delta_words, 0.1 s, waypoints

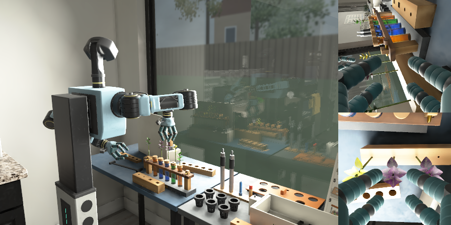R -15 442 1564, 0 100 0, -74 0 67, 27, tips 19 -22 131, 19 22 131, -19 22 131, -19 -22 131. L -286 542 1598, 86 24 -44, -18 97 19, 30, tips 19 23 131, 19 -23 131, -19 -23 131, -19 23 131. Base. Camera 673, 0 18 98, 100 2 0

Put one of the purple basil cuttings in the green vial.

R down 20 tipaway 0 close 1i500500500m500500500r500500500 L right 0 tipaway 0 open 1t500500499i500500500m500499500r500500500 B501501500
